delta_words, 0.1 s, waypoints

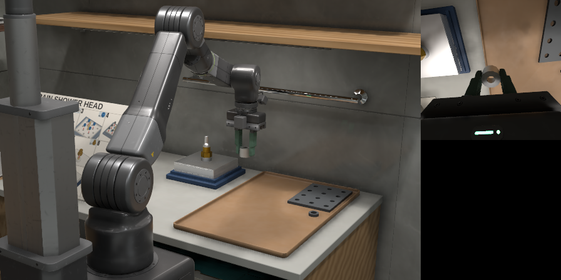R 110 548 1826, 0 100 -1, 83 -1 -55, 34. Base. Camera 677, 0 27 96, 100 -1 0

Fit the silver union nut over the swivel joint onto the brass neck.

R left 33 up 16 away 37 ccw 1 close 34 B500500500
